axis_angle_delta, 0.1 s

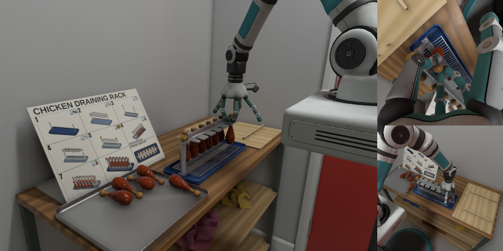R 495 -208 931, 0 0 -100, -4 100 0, 21, tips 0 -20 146, 102 -33 137, 10 14 146, -10 16 146, -103 -34 138. Base. Camera 0 747 1234, 57 -76 -30, -79 -61 2

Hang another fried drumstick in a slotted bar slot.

position: 0.0 0.0 0.0; gripper: 4.5; thumb: 0.0 -1.5 0.0; index: 0.8 -0.3 -0.6; middle: 0.7 1.0 0.1; ring: -1.0 1.1 0.0; little: -0.7 -0.2 -0.6
base: 0.0 0.0 0.0
